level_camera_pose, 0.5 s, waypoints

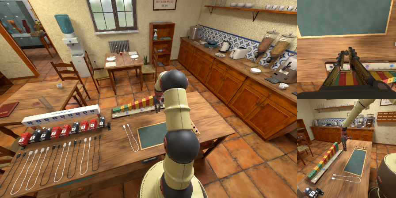R 90 791 682, 1 100 0, -96 1 -26, 14. Base. Camera 947, 0 69 73, 100 0 0
R522698420501600500404501474014 B500500500

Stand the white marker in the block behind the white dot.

R475698431500600500404500474000
